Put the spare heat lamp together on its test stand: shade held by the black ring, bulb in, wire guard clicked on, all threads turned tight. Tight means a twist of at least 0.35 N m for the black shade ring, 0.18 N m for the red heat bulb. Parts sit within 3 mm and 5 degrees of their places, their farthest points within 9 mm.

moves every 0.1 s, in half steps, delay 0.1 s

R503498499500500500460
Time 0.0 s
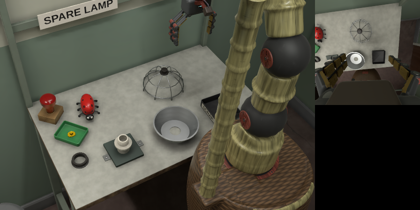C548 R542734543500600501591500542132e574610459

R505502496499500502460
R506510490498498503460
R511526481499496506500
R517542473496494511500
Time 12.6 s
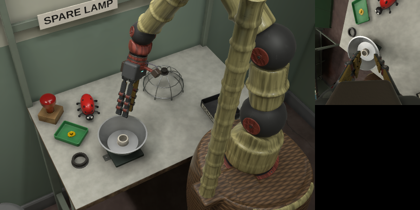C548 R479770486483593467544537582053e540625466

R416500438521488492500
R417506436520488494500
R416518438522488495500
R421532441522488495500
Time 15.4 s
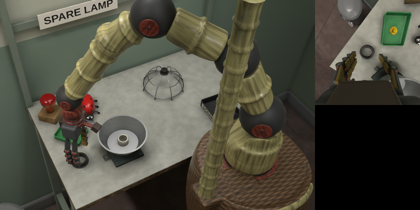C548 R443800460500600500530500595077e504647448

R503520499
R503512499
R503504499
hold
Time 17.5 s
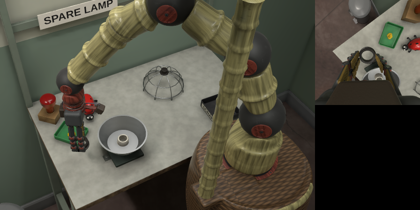C548 R448777462499600500498500600055e521630447

R576464525499466497500
R584480527501466498500
R590496529501466498500
R588506528501466498500
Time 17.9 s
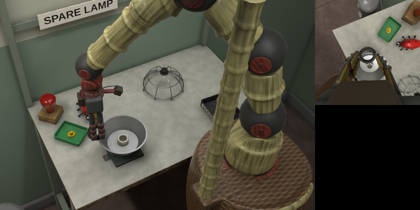C548 R464771468499600500472500596055e533623448

R582526526500466500500
R571540522500470500500
R547548514501476498500
R522546506501484498500
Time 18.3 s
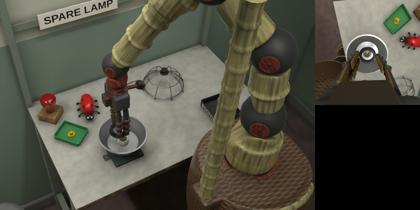C548 R481778473499600500450500587055e536624452

R507534500501492498500
R503518499
R503504499
hold
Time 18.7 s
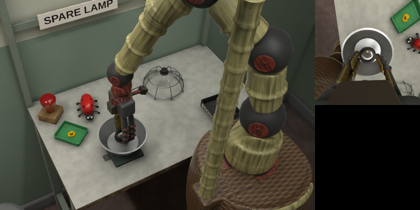C548 R482785473501600500445500584055e533626453

hold
hold
hold
hold
hold
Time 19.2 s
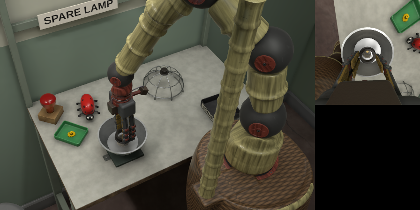C548 R482785474500600500446500584055e533626453

hold
R499498497
R499502497
R499506497
R501508498499500502500
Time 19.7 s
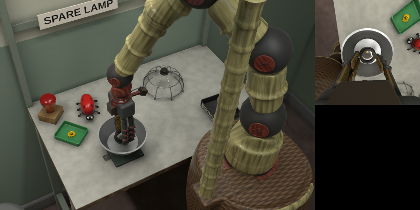C548 R481786473500600500446500584055e532627453

R503508499
R505508499
R504508498
R503508499
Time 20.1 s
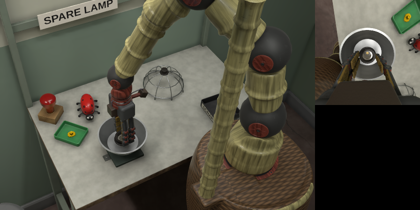C548 R481788473500600500446500584055e530628454

R502506501
R503506499
R503496499
hold
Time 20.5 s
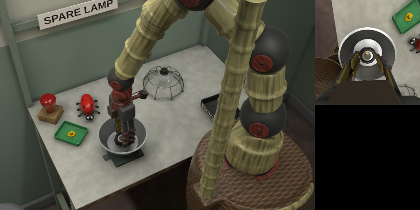C548 R481789473500600500446500584055e530629454

hold
hold
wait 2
R501496498500516500500
R501496498500538500500
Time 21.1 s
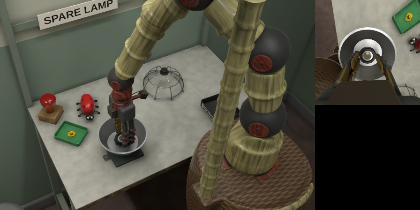C548 R481789473500600500447500585055e530629454

R501496498500566500500
R501498498500590500500
R500498500502600501500
R500498500502598501500
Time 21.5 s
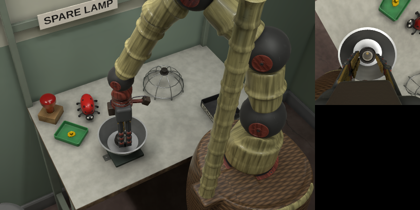C548 R481789473500600500498500600055e530629454

R500498500500576500500
R502496501500550500500
R502496501503536499500
R502496501503532499500
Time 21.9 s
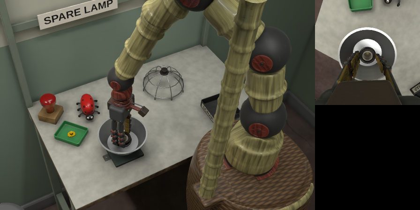C548 R481789473500600499547501588055e530629454

R501496503502534501500
R501496503502538501500
R501498503503562499500
R501498503503588499500
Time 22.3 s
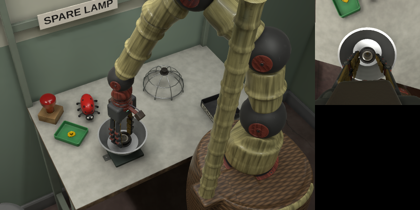C548 R481789473500600499570501571055e530629454

R501498503503600499500
R502498504503602499500
R502498504503602499500
R502498504503602499500
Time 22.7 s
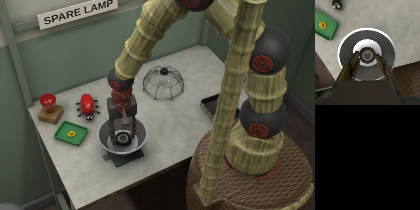C548 R481789473499600499600501505055e530629454

R503498502501602498500
R505498503501602498500
R505498503501604498500
R505498503502598497500
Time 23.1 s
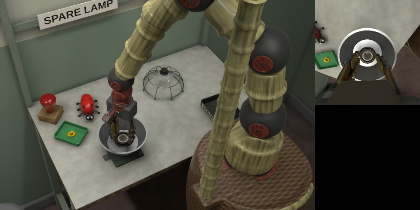C548 R481789473499600500575501434055e530629454

R505498503501574498500
R506498501501548498500
R506496501501536498500
R506496501501534498500
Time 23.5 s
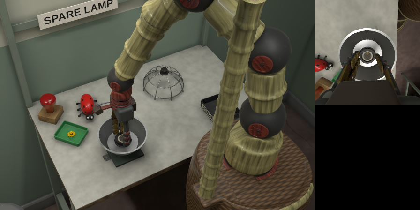C548 R481790473499600500534500406055e530629454

R506496501501534498500
R506498501501534498510
R506498501501536498500
R506498501501536498500
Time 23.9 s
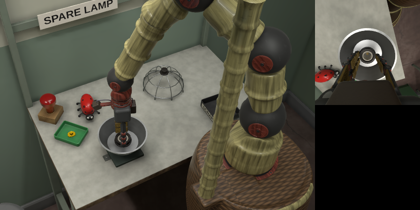C548 R481790473499600500512500401055e530629454

R506498501501524498500
hold
R504496498
hold
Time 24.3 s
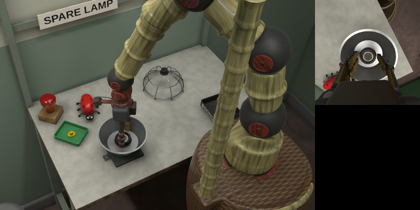C548 R481790473500600500494500400065e530630454

hold
hold
hold
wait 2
R503498499499484502500
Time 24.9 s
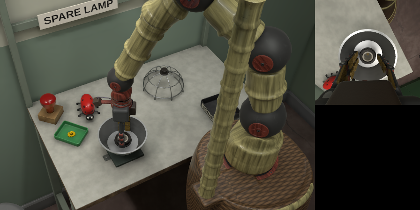C548 R481790473500600500495500400065e530630454

R503498499499462502500
R503496499500430500500
R503496499500404500500
R503496499500394500500
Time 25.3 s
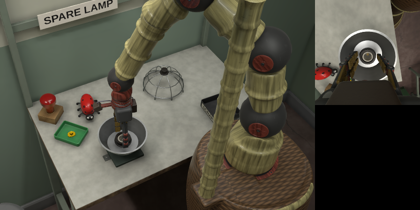C548 R481790473500600500542500409065e530630454

R503496499500392500500
R503496499500392500500
R503498499498390499500
R503498499498390499500
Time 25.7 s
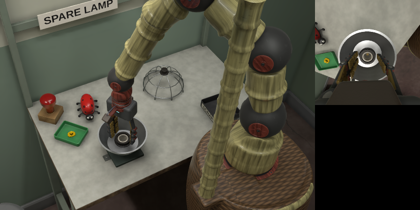C548 R481790473500600500595500469065e530630454

R503496499500392500500
R503496499499392502500
R503496499499390502500
R503496499500390500500
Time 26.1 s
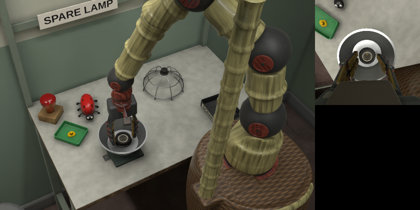C548 R481790473500600500588500548065e530630454

R503496499500392500500
R503498499500392500500
R503498499500392500500
R503496499500390500500
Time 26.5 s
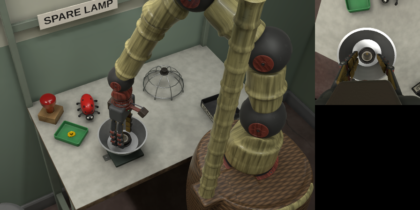C548 R481790473500600500525500597065e530630454

R503496499500390500500
R503496499500392500500
R503498499500392500500
R503498499500390500500
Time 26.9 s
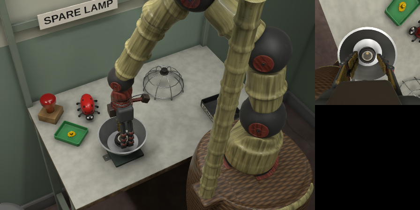C548 R481790473500600500446500584065e530630454

R503496499500390500500
R503496499500392500500
R503496499498392499500
R503496499498392499500
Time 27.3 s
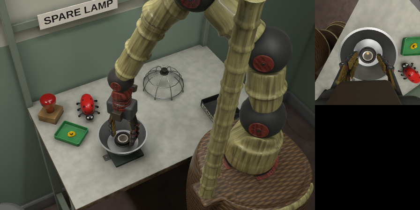C548 R482790473500600500402500518065e530630454

R501496498499392502486
R501498498499390502500
R504498498500394500500
R503496499500418500500
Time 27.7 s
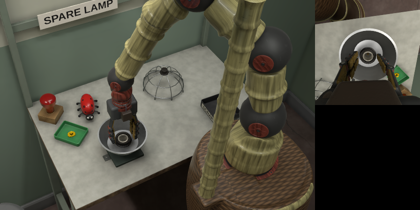C548 R481790473500600500419500441065e530630454

R503496499500452500500
R503496499500510500500
R507498500500564500500
R507498500500596500500
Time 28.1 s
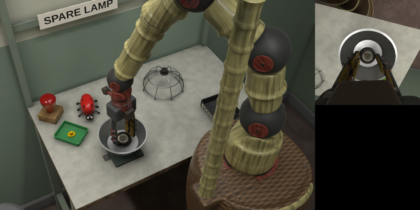C548 R481790473500600500418500442055e530630454

R507498500500608500500
R507498500500612500500
R507498500500614500500
R507498500500614500500
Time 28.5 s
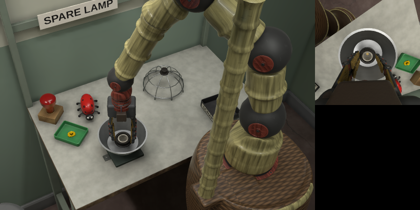C548 R481790473500600500402500519055e530630454

R507498500500608500500
R507498500500582500500
R507498500500556500500
R507498500501542498500
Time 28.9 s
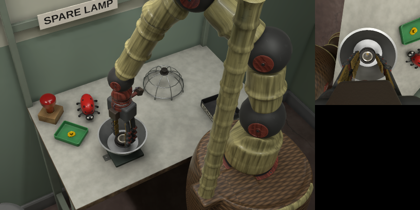C548 R481790473499600500430500572055e530630454

R506498501501540498500
R506498501501540498500
R506498501501544498500
R506498501501568498500
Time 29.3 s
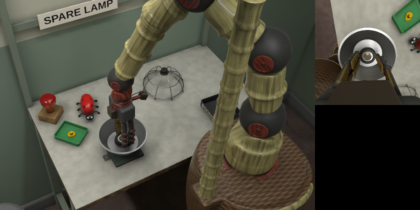C548 R481790473500600500454500589055e530630454

R506498501501596498500
R506498501501610498500e489502503
R506498501501614498500
R506498501503614499500
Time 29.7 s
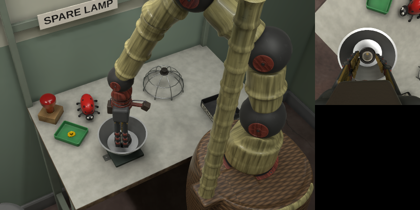C548 R481790473500600500527501596055e529630455

R506498501503608499500
R506498501501582498500
R506498501501556498500
R506498501503542499500
